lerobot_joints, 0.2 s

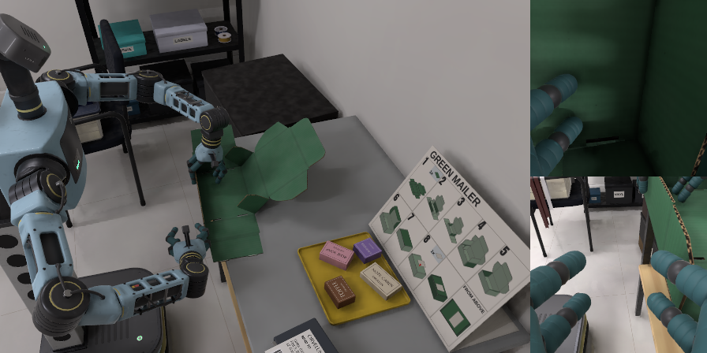R joints 24 77 -53 104 152 -59 -17, 378 -188 822, 0 95 -31, 100 0 0, 46, tips 19 -31 131, 19 31 131, -19 31 131, -19 -31 131. L joints 73 21 -80 81 86 -97 62, 461 63 806, -22 -1 -97, -97 -4 22, 61, tips 19 40 131, 19 -37 131, -19 -37 131, -19 39 131. Torso joints 605. Base. Camera 406 -1099 1815, 16 73 -66, 97 -23 -2
{"right_j1.pos": 23.7, "right_j2.pos": 76.6, "right_j3.pos": -52.8, "right_j4.pos": 104.0, "right_j5.pos": 152.1, "right_j6.pos": -58.7, "right_j7.pos": -17.4, "right_grip.pos": 41, "right_thumb_x.pos": 18.7, "right_thumb_y.pos": -31.0, "right_thumb_z.pos": 131.3, "right_index_x.pos": 18.6, "right_index_y.pos": 31.0, "right_index_z.pos": 131.1, "right_middle_x.pos": -18.6, "right_middle_y.pos": 30.8, "right_middle_z.pos": 131.2, "right_ring_x.pos": -18.6, "right_ring_y.pos": -30.6, "right_ring_z.pos": 131.3, "left_j1.pos": 73.4, "left_j2.pos": 21.4, "left_j3.pos": -80.1, "left_j4.pos": 81.0, "left_j5.pos": 85.6, "left_j6.pos": -97.2, "left_j7.pos": 61.5, "left_grip.pos": 55, "left_thumb_x.pos": 18.7, "left_thumb_y.pos": 39.7, "left_thumb_z.pos": 130.6, "left_index_x.pos": 18.6, "left_index_y.pos": -37.4, "left_index_z.pos": 130.7, "left_middle_x.pos": -18.6, "left_middle_y.pos": -37.0, "left_middle_z.pos": 130.6, "left_ring_x.pos": -18.6, "left_ring_y.pos": 39.0, "left_ring_z.pos": 131.0, "t1.pos": 605.1, "forward.pos": 0.0, "left.pos": 0.0, "turn_left.pos": 0.0}

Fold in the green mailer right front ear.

{"right_j1.pos": 24.0, "right_j2.pos": 76.1, "right_j3.pos": -52.9, "right_j4.pos": 103.6, "right_j5.pos": 151.9, "right_j6.pos": -58.7, "right_j7.pos": -16.9, "right_grip.pos": 41, "right_thumb_x.pos": 18.7, "right_thumb_y.pos": -30.9, "right_thumb_z.pos": 131.3, "right_index_x.pos": 18.6, "right_index_y.pos": 30.3, "right_index_z.pos": 131.0, "right_middle_x.pos": -18.6, "right_middle_y.pos": 31.1, "right_middle_z.pos": 131.3, "right_ring_x.pos": -18.6, "right_ring_y.pos": -30.8, "right_ring_z.pos": 131.4, "left_j1.pos": 73.2, "left_j2.pos": 20.9, "left_j3.pos": -80.3, "left_j4.pos": 80.0, "left_j5.pos": 85.7, "left_j6.pos": -97.3, "left_j7.pos": 61.0, "left_grip.pos": 54, "left_thumb_x.pos": 18.7, "left_thumb_y.pos": 38.1, "left_thumb_z.pos": 130.6, "left_index_x.pos": 18.6, "left_index_y.pos": -38.4, "left_index_z.pos": 130.4, "left_middle_x.pos": -18.6, "left_middle_y.pos": -37.9, "left_middle_z.pos": 130.8, "left_ring_x.pos": -18.6, "left_ring_y.pos": 38.6, "left_ring_z.pos": 131.0, "t1.pos": 604.8, "forward.pos": -0.2, "left.pos": 0.1, "turn_left.pos": 0.0}
